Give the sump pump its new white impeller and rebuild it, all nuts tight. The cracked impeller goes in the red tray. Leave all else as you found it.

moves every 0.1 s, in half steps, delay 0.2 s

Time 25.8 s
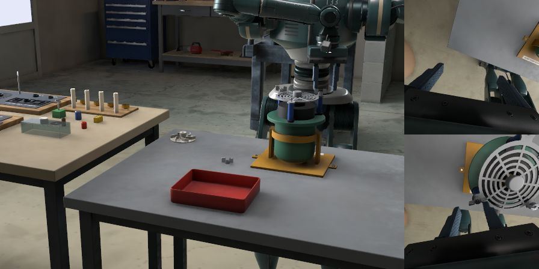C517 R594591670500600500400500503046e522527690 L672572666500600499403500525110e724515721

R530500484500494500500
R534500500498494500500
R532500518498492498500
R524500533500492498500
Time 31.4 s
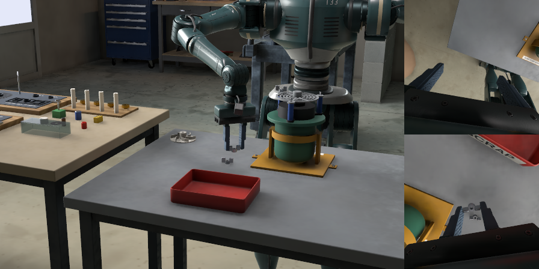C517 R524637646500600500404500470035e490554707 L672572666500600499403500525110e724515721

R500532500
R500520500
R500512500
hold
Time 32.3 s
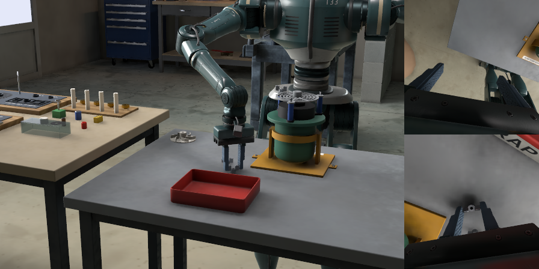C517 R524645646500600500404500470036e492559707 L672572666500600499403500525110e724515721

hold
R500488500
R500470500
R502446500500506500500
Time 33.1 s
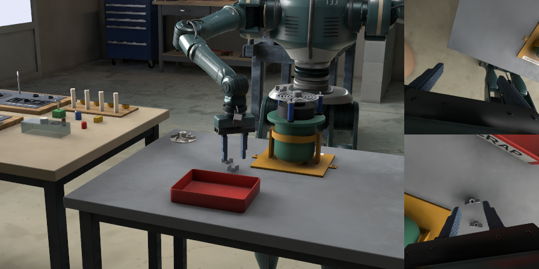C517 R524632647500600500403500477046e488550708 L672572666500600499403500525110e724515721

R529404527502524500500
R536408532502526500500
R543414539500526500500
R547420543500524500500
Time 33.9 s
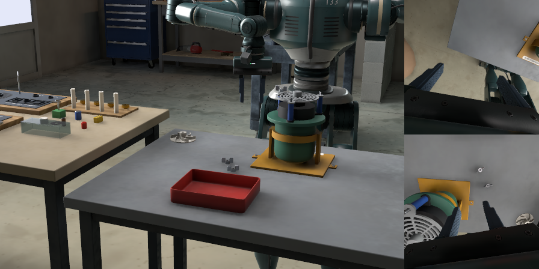C517 R541593662500600500401500515046e484532712 L672572666500600499403500525110e724515721

R568462560502524500500
R559484551502522500500
R541508535500516500500
R522518519500510500500
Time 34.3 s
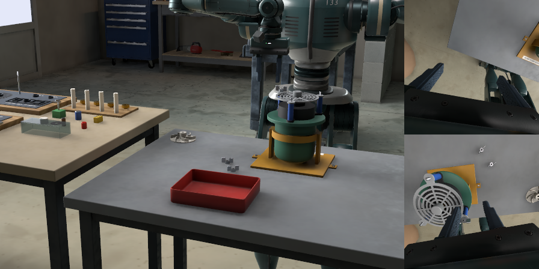C517 R556583677500600500406500535046e488525710 L672572666500600499403500525110e724516721

R507512507
hold
hold
hold
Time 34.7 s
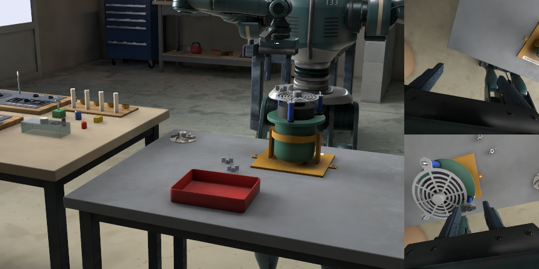C517 R559585679500600500408500539046e489526708 L672572666500600499403500525110e724516721

R500516498
R500528498
R500526500
R502518504
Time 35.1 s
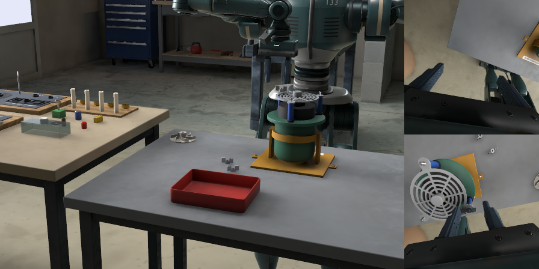C517 R558589679500600500408500539046e489528708 L672572666500600499403500525110e724516721

R509510521500498500500
R515504539500496500500
R508500549502492498500
R495500545502492500500
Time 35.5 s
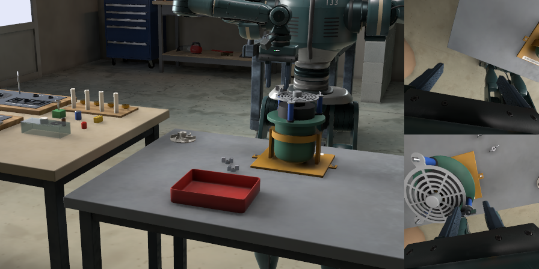C517 R560591682500600499407500538046e489529708 L672572666500600499403500525110e724515721

R479500527500494500500
R469500510500494500500
R465500494502492500500
R465500478502492502500e484496518
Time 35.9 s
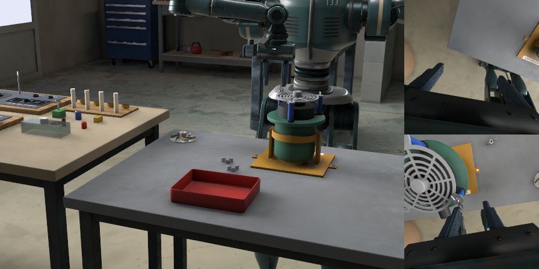C517 R556591689501600499405501532046e485529712 L673572666500600499403500525110e724516721

R477500462500494502500
R492500455500496500500
R509500459500496500500
R523500471500494500500
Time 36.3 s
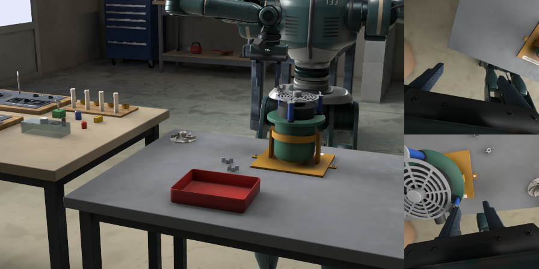C517 R552591681500600500404500527046e484529713 L672572666500600499403500525110e724515721

R531498490498492500500
R535498504498494500500
R531500522500494500500
R518500536500494498500
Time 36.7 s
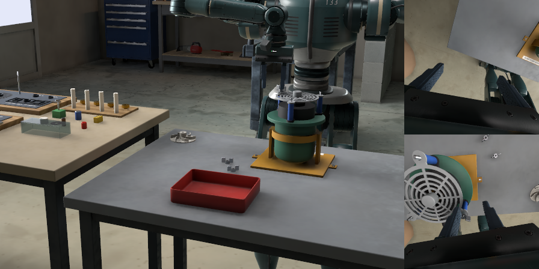C517 R558591679500600500403500523045e489529708 L672572666500600499403500525110e724515721

R503500542500492498500
R488500538500494500500
R474500521502494500500
R466500506502494500500
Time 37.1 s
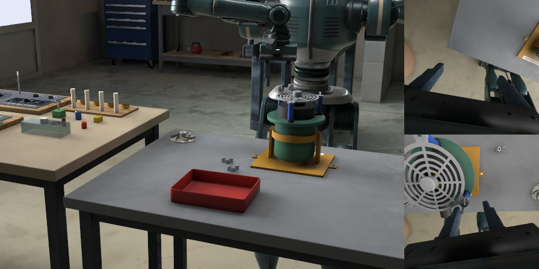C517 R558591687500600499402500518046e487529710 L673572666500600499403500525110e724515721

R466500488500494500500
R470500471500494500500
R485502460500494502500
R498502454500494502500
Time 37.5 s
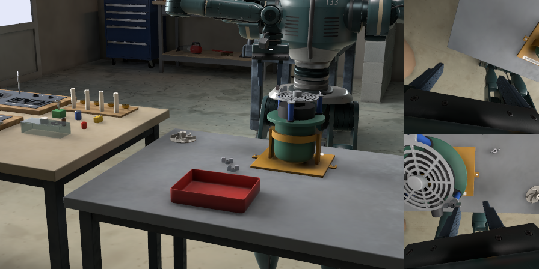C517 R552591684501600500401501512046e483530714 L672572666500600499403500525110e724515721

R516500462500494500500
R527500477498494500500
R534498494498494500500
R533500510500494500500e520490481
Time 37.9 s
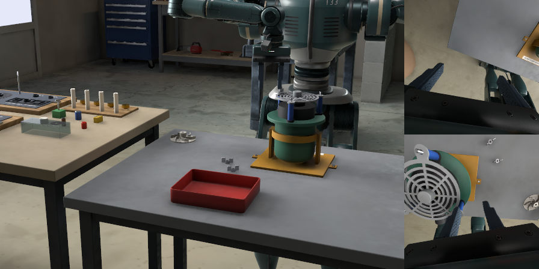C517 R555591678500600500400500508045e487530710 L672572666500600499403500525110e724515721

R525500527500494500500
R513500537498494498500
R495500541500494498500
R480500535502494500500
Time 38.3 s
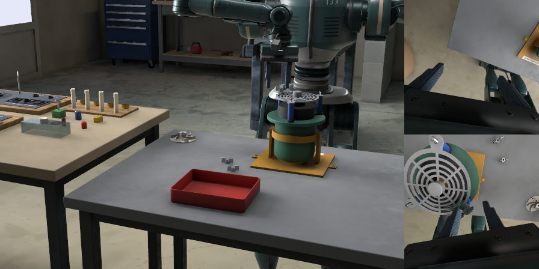C517 R560591682500600499400500503046e489529708 L673572666500600499403500525110e724515721

R472500518502494500500
R468500500502492500500
R468500482500492502500
R476500467500494502500
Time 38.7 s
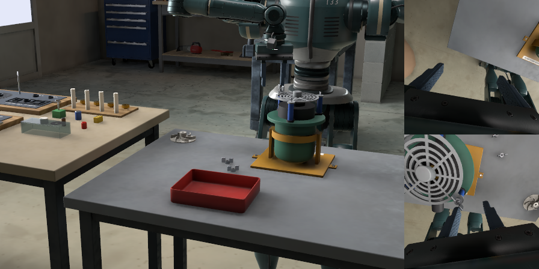C517 R555591686501600500400501498046e484530713 L673572666500600499403500525110e724515721

R491500459500494500500
R507500455500496500500
R522500463500496500500
R532500480500494500500
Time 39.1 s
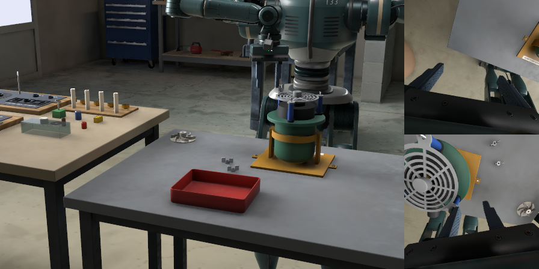C517 R553591679500600500400500493046e485530711 L672572666500600499403500525110e724515721

R532500500498494500500
R534500514498494500500
R534498514
R529500507
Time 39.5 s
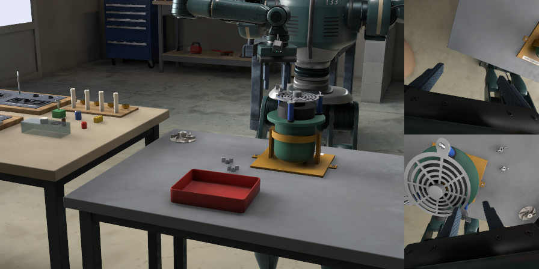C517 R559591678500600500401500488046e490530707 L672572666500600499403500525110e724515721

R516504512
R503506522
R498504518
hold
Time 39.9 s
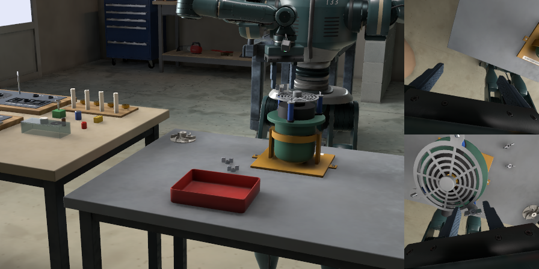C517 R563592681500600500401500488046e492530705 L672572666500600499403500525110e724515721

hold
hold
R500500500500500500460
R500500500500500500460
R500500500500500500460
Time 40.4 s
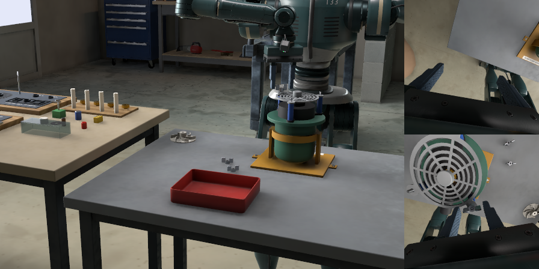C517 R563592682500600500401500488046e492530705 L672572666500600499403500525110e724515721

R500500500500500500464
hold
hold
R500500500500490500500
R502498500500476500500e502494500
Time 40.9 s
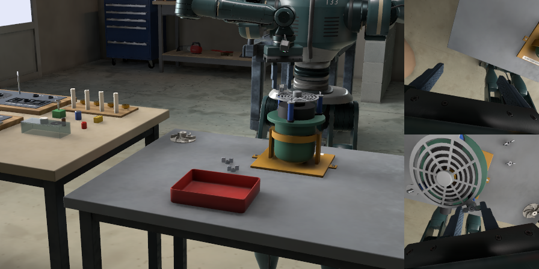C517 R563592682500600500401500488035e492530705 L672572666500600499403500525110e724515721

R500488500500476500500
R500472500500486498500
R485466492500488498500
R455468479500478500500
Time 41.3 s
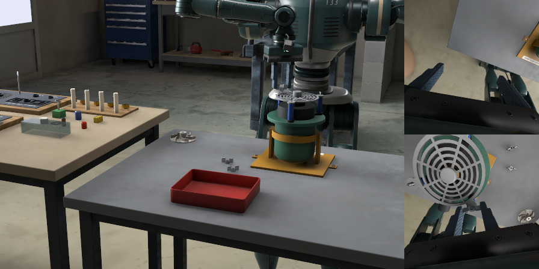C517 R563590682500600500403500474035e491528706 L672572666500600499403500525110e724515721

R429484464500466500500
R412510456500460500500
R406534455502456502500
R408546455500456502500
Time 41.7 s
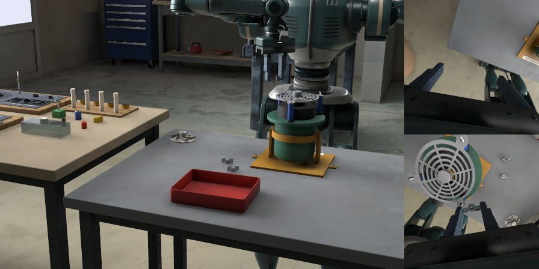C517 R552585676501600500410501456035e484530713 L672572666500600499403500525110e724515721

R414554456498456500500
R419560459500456500500
R421568461500456500500
R425574463500456500500e491528511
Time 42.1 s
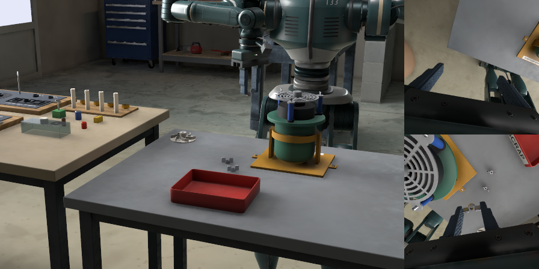C517 R532596666500600500429500429035e478537719 L672572666500600499403500525110e724515721

R433580466498456500500e497526504
R442586469498456500500
R450594474500456500500
R459600479500456500500
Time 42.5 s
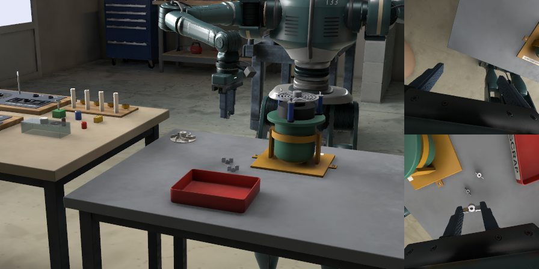C517 R515615657500600500460500408035e477544720 L672572666500600499403500525110e724516721

R472598485498458498500
R485590492498462498500
R494574497498474500500
R498552498
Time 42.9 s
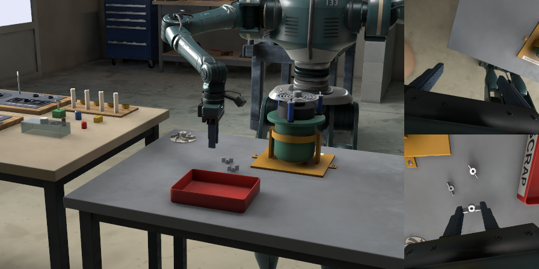C517 R508634653501600500486501401035e480554717 L672572666500600499403500525110e724516721

R502532498500498500500
R502520500
R500512500
hold
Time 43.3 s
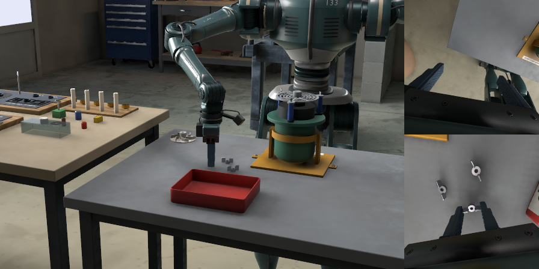C517 R507645653500600500495500400035e482558716 L672572666500600499403500525110e724516721

hold
hold
R500504500500500500511
hold
